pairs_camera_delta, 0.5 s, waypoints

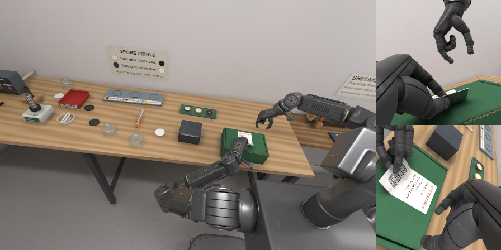R 391 10 922, 7 74 67, -95 -16 28, 22, tips 13 15 104, 13 63 105, 5 37 62, -9 34 55, -18 33 50. L 301 97 900, 56 11 82, -12 99 -5, 0, tips 13 -34 104, 14 -44 105, 5 -36 57, -8 -35 51, -18 -34 46. Base. Camera 784, 9 -70 -71

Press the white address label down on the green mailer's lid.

R: position x=-36 y=+35 z=+5 grip=-1 thumb thumb_x=-1 thumb_y=+0 thumb_z=+0 index index_x=+0 index_y=+0 index_z=+0 middle middle_x=+0 middle_y=+0 middle_z=+0 ring ring_x=+0 ring_y=+0 ring_z=+0 little little_x=+0 little_y=+1 little_z=+0 | L: position x=+0 y=+0 z=+0 thumb thumb_x=+1 thumb_y=-3 thumb_z=-1 index index_x=+0 index_y=+3 index_z=-1 middle middle_x=+0 middle_y=+0 middle_z=+0 ring ring_x=+0 ring_y=+0 ring_z=+0 little little_x=+0 little_y=-1 little_z=+0 | base forward=+0 left=+0 turn_left=+0.0
